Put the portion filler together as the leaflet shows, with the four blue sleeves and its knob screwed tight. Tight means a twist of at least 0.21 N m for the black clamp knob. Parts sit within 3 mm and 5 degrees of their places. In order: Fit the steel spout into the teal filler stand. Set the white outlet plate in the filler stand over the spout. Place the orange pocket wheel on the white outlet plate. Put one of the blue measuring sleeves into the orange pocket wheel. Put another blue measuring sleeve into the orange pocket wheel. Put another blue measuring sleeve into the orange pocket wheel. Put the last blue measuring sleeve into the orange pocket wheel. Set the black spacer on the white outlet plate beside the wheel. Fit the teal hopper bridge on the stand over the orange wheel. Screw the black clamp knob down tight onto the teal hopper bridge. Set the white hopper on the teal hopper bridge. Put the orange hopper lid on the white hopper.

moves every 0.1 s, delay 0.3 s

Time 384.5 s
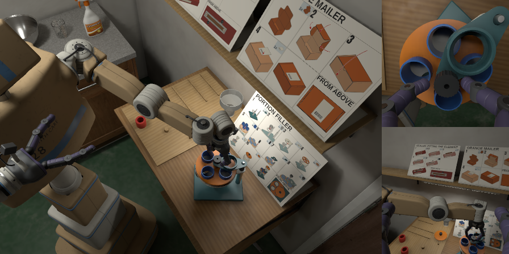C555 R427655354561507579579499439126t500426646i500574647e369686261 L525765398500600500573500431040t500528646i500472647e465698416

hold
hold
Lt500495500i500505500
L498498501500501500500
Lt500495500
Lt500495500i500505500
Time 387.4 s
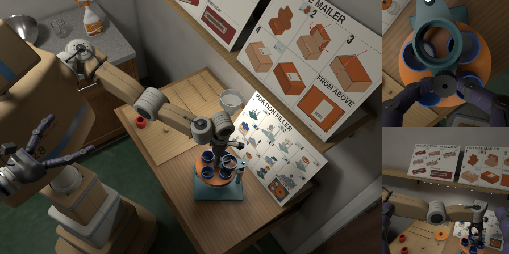C555 R427655354561507579579499439126t500426646i500574647e369686261 L526765398500600501478500402024t500520646i500480646e464706419

hold
hold
L497498502499508500500
L497498502499516500500
L497498502500519500500
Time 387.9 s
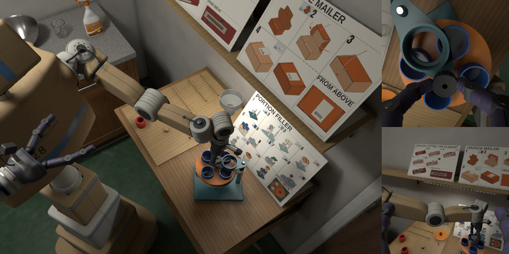C555 R427655354561507579579499439126t500426646i500574647e369686261 L526765398500600501449500414024t500520646i500480646e464709420

L497498502500520500500
L497498502500520500500
L497498502499520500500
L497498502499520500500
L497498502500519500500
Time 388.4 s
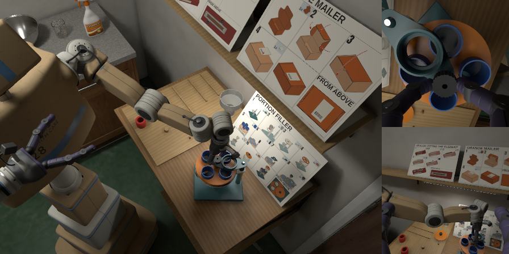C555 R427655354561507579579499439126t500426646i500574647e369686261 L526765398500600500430500429024t500520646i500479646e464711422

L497498502500512500500
hold
hold
Lt500480491i500530486
L497499502t500493498i500511497
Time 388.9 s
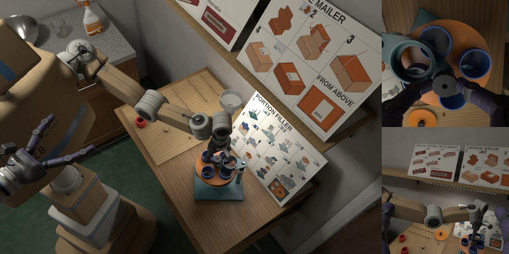C555 R427655354561507579579499439126t500426646i500574647e369686261 L526765398500600500412500453024t500520646i500479646e463713423

Lt500501500i500499500
L497498502t500503500i500497500
L498497502500501500500t500505500i500496500
L498496501t500518500i500484500
L498492501t500528500i500471499
L498488503499500500500t500535500i500465500
L501489510496498498500t500532500i500465499
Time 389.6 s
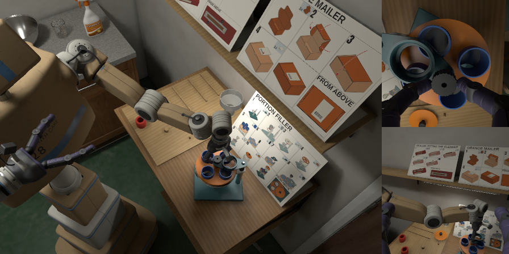C555 R427655354561507579579499439126t500426646i500574647e369686261 L525765398500600500411500454033t500524646i500475647e463713423

L503494519492496496500t500522500
L505501528488495494500i500488499
L506506534487493492500t500505500i500496500
L505509537487491491500
L503509538487490491500
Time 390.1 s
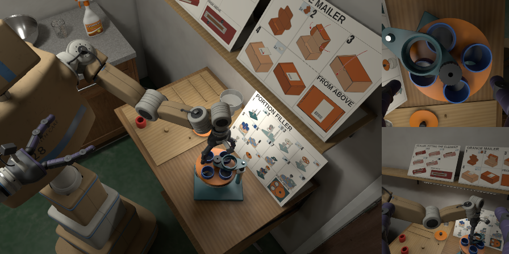C555 R427655353561507579579499439126t500426646i500574647e369686261 L527761402504600492413500451121t500569647i500431646e463717427

L500507540488489491500
L497505541489488491500
L493501542491486492500
L489497543494484493500
L486494541496483495500
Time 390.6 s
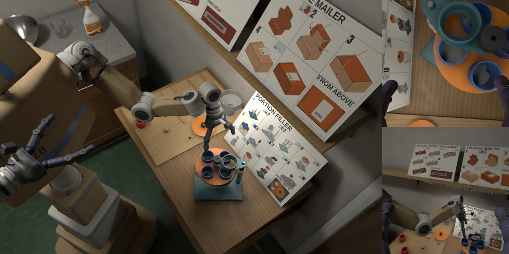C555 R427655354561507579579499439126t500426646i500574647e369686261 L529766421523593471422500437126t500572647i500429647e455732437

L486493540496483496500
L488494538497483496500
L491497535498482496500
L495500534498482496500
L500503532498482496500
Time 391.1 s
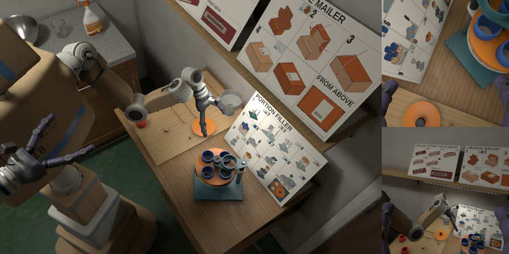C555 R427655354561507579579499439126t500426646i500574647e369686261 L524764443542586471443500418126t500572647i500429647e445742444

L505506532499482495500
L509509531499482494500
L513511532499483493500
L516513533499482493500
L520514534500482493500
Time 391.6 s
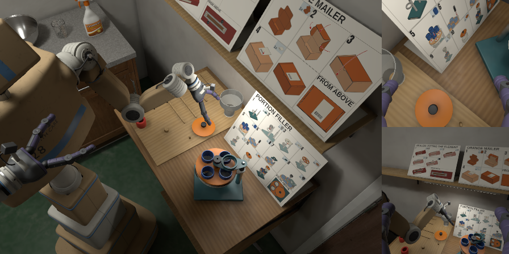C555 R427655354561507579579499439126t500426646i500574647e369686261 L525766461556581484473500404126t500572647i500429647e440745445

L523515535501482493500
L526516536502482493500
L527515536502483493500
L526513534502484493500
L523510530502485495500
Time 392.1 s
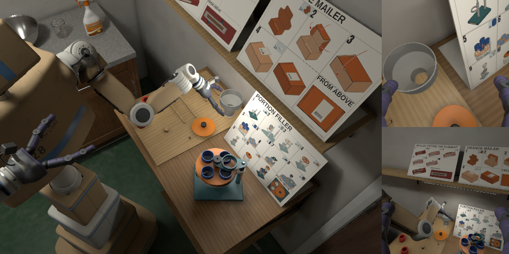C555 R427655354561507579579499439126t500426646i500574647e369686261 L535774479568573502504499400126t500572647i500429647e450734430

L517507523502488496500
L511503514501492498500
L505500506
hold
hold
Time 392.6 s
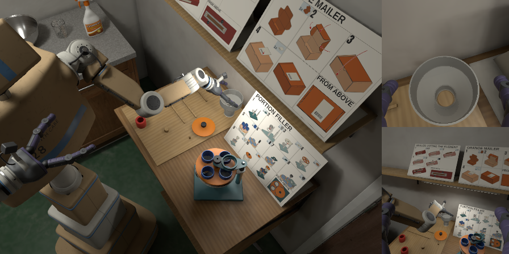C555 R427655354561507579579499439126t500426646i500574647e369686261 L547781495571567521528500404126t500572647i500429647e459727435

hold
hold
hold
L499498499
L500498498
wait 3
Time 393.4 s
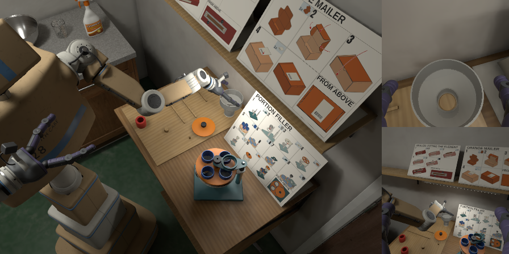C555 R427655354561507579579499439126t500426646i500574647e369686261 L548781496571567522530500405126t500572647i500429647e460726437

L498507500
L498515500
L498518500
L498517500
L498513500
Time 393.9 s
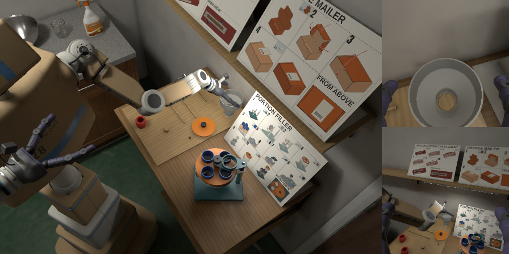C555 R427655354561507579579499439126t500426646i500574647e369686261 L548783495571567522530500405126t500572647i500429647e460727437

L498509500
hold
hold
hold
L499499500t500496500i500505500
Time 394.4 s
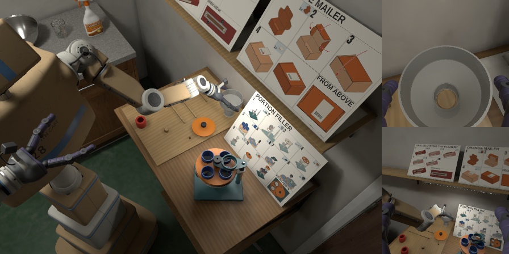C555 R427655354561507579579499439126t500426646i500574647e369686261 L548791496571567522530500405126t500572647i500429647e459729440

hold
Lt500496500
L498499500t500497499i500504499
Li500504500
Lt500497500i500505500
Lt500497500i500505500
Lt500496500i500505500
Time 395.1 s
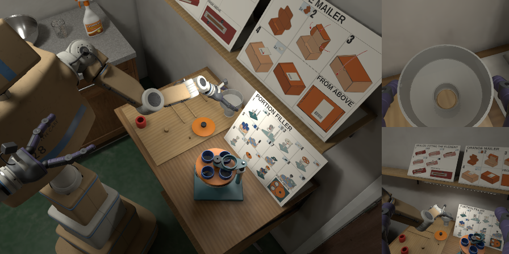C555 R427655354561507579579499439126t500426646i500574647e369686261 L548791496571567522530500405116t500567647i500435647e459729440

Lt500500501i500502500
Lt500489502i500518502
Lt500477503i500536501
Lt500468501i500547497
hold
L499496500t500468500i500548495
L499490500
L498482499500500499500
L495472496501504498500
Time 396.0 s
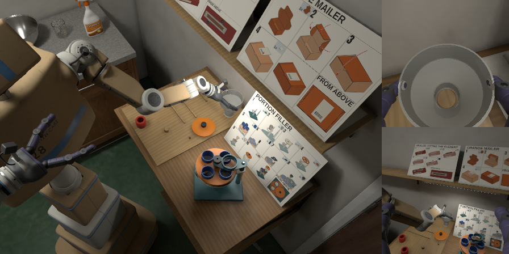C555 R427655354561507579579499439126t500426646i500574647e369686261 L548791496571567522530500405105t500562647i500440647e459729440

L492464493501508496500
L488460489501513494500
L485462486501516493500
L483463483501518492500
L482463480500519493500
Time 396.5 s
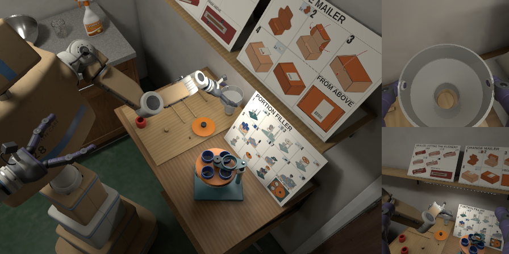C555 R427655354561507579579499439126t500426646i500574647e369686261 L547781494574565519524500403105t500562646i500440647e458728435

L480463477500519496500
L478461474500519498500
L477460470500517501500
L477460465500515504500
L479464461501511507500
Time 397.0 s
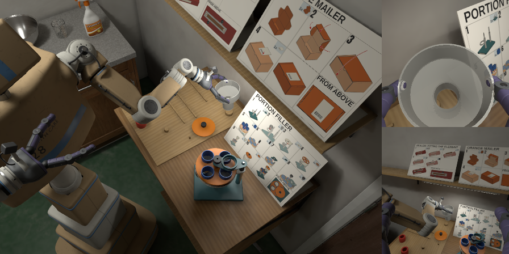C555 R427655354561507579579499439126t500426646i500574647e369686261 L539762484582556495494500400105t500562646i500440647e457726428

L482466457502507509500
L487470452502502508500
L493476449500497505500
L500480446499494500500
L506483444499492496500
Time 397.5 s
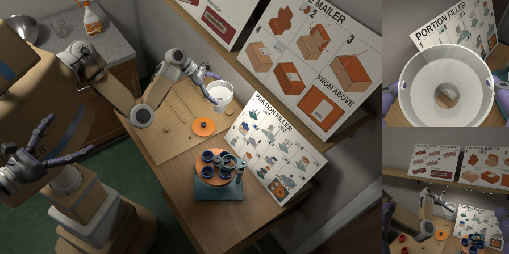C555 R427655354561507579579499439126t500426646i500574647e369686261 L528743465574564480473501404105t500562646i500440647e450733426

L510488444498493493500
L511492444497496492500
L511497443497501493500
L510501443497506494500
L508503446498512496500
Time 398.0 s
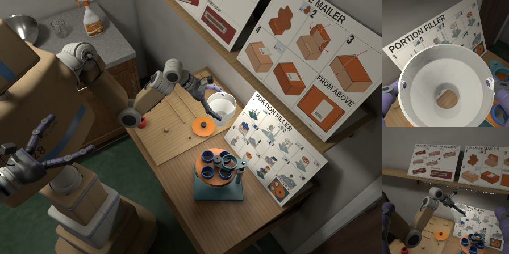C555 R427655354561507579579499439126t500426646i500574647e369686261 L529733438576564489484502401105t500562646i500440647e439746442

L505504452499517498500
L502506459499518500500
L500508468500517501500
L499509480500513501500
L498508490500508501500
